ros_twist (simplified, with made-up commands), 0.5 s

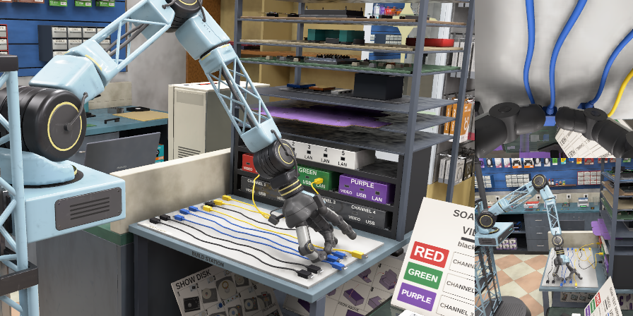R 695 -242 22, 22 -49 -84, 97 21 13, 8, tips 0 -20 158, 30 108 169, 0 11 160, -30 106 171. Base. Camera -443 -999 579, 71 67 -23, 69 -72 3

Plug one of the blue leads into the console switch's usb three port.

twist: {linear: {x: 0.002, y: 0.000, z: 0.029}, angular: {x: 0.00, y: 0.00, z: 0.00}}
gripper: {position: 0.000}
thumb: {thumb_x: 0.000, thumb_y: 0.000, thumb_z: 0.000}
index: {index_x: 0.000, index_y: -0.020, index_z: 0.010}
middle: {middle_x: 0.000, middle_y: -0.002, middle_z: 0.000}
ring: {ring_x: 0.000, ring_y: -0.014, ring_z: 0.005}
cmd_vel: {linear: {x: 0.000, y: 0.000}, angular: {z: 0.000}}
